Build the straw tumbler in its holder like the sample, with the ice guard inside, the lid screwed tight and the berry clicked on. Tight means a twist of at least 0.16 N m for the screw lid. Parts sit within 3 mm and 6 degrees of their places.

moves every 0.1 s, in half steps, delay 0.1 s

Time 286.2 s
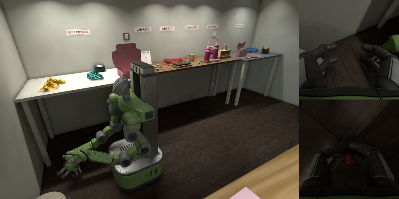C525 R317822526499600500406500535013t519485645i518514645m482519647r482481647e383734558 L332742470423564503504500600053t518535635i518466635m482465634r482535634e450730485

hold
Rt500501500r500502500
Rt500501500m500499500
R500498500m500498500
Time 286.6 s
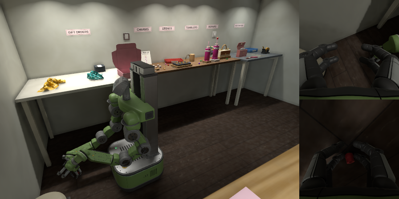C525 R317822526499600500406500535020t519482647i518518646m482519647r482481647e383734558 L332742470423564503504500600053t518535635i518466635m482465634r482535634e450730485

R500492500r500502499
R500484500
R500472500
R498470504500504500500m500497499r500502499
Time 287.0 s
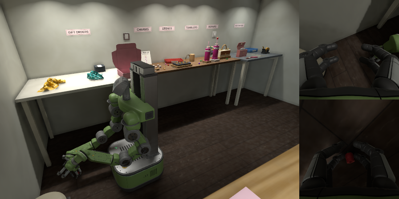C525 R317821526500600500406500535020t519483647i518518646m482519647r482481647e383734558 L332742470423564503504500600053t518535635i518466635m482465634r482535634e450730485

R495480508500514500500r500503499
R490486515500532500500
R486484524501552497500m500497499
R483482533498568501500r500503499
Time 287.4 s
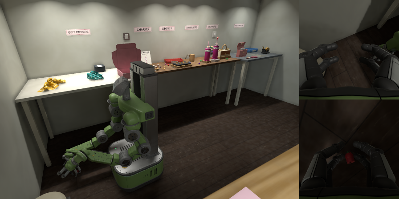C525 R316817528499600500411500546020t519483647i518518646m482519647r482481647e384734559 L332742470423564503504500600053t518535635i518466635m482465634r482535634e450730485

R480480542496580505500m500497498
R483480547493586511500m500496498
R484480549491586519500
R490486550490582527500
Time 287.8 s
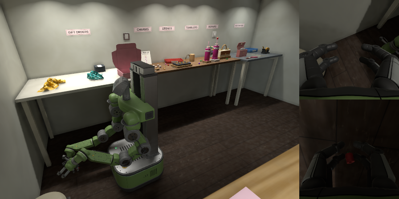C525 R312813536495600498449500586020t519483647i518518646m482518646r482481647e386735564 L332742470423564503504500600053t518535635i518466635m482465634r482535634e450730485

R492490549493580532500r500504498
R495494547497578539500
R498496543504576542500
R498500540509572543500r500504499
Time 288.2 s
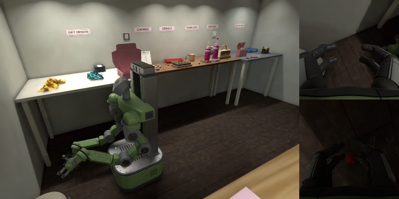C525 R310810547472596502506499600020t519483647i518518646m482518646r482482646e400741570 L332742470423564503504500600053t518535635i518466635m482465634r482535634e450730485

R497504539516568546500
R500510535523564547500e509508488
R499514531529560546500
R497516527534552542500r500505499
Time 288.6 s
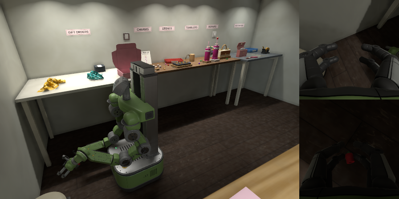C525 R309811556451581532554499584020t519483647i518518646m482518646r482481646e407745570 L332742470423564503504500600053t518535635i518466635m482465634r482535634e450730485

R498518524534542538500m500496500
R501498502500502500500
hold
Rm500495499
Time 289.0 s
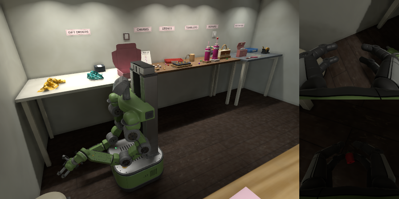C525 R309812559448571547567499574020t519483647i518518646m482519647r482482647e404745567 L332742470423564503504500600053t518535635i518466635m482465634r482535634e450730485

hold
Rm500495498
hold
R500496500m500495498 L500496500
R500490500m500495498r500505499e500490500 L500490500e500490500
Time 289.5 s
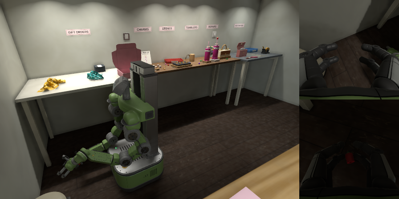C525 R309812559449571548567499574020t519483647i518518646m482518647r482482647e404745567 L332742470423564503504500600053t518535635i518466635m482465634r482535634e450730485

R500482500e500482500 L500480500e500482500
R500474500e500474500 L503474501e500474500
R500468500e500468500 L503468501e500468500
R500460500e500462500 L500460500e500462500
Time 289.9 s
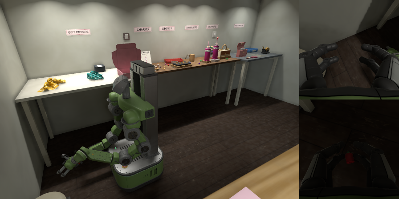C525 R309808559448571548567499574020t519483647i518518646m482518647r482481647e404740567 L333738470424564503504500600053t518535635i518466635m482465634r482535634e450724485

R500454500r500506498e501458502 L500454500e497458499
R500448500e503458501 L500450500e497456499
R500448500e503458501 L500448500e497456499
R501456502e501458502 L500454500e500458500
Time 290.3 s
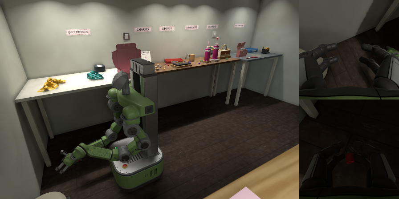C525 R308799559448571548567499574020t519483647i518518646m482518647r482482647e405734567 L332729470423564503504500600053t518535635i518466635m482465634r482535634e450717485

R501458502e500456500 L501456502e500458500
R500458500r500506498e500456500 L503458501e500458500
R500456500m500494498e500456500 L502456499e500458500
R500456500e500458500 L502456499e500456500
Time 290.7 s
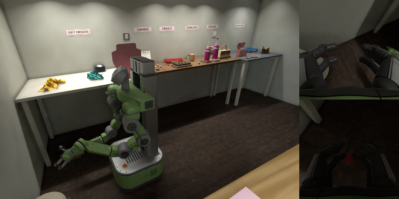C525 R308789559448571548567499574020t519483647i518518646m482518647r482482647e405722567 L332719470423564503504500600053t518535635i518466635m482465634r482535634e450706485

R500454500e500458500 L500454500e500456500
R500456500e500458500 L501458502e500458500
R502460499e500458500 L500460500e500460500
R502458499m500494499e500458500 L500458500e500458500
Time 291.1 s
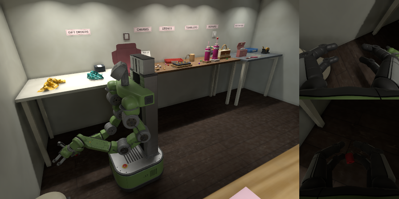C525 R308780559448571548567499574020t519483647i518518646m482518646r482482647e405716567 L332711470423564503504500600053t518535635i518466635m482465634r482535634e450699485

R500456500e500458500 L500456500e500458500
R500458500e500458500 L503456501e500460500
R500460500m500494498e500458500 L503458501e500460500
R500458500e500458500 L500460500e500458500
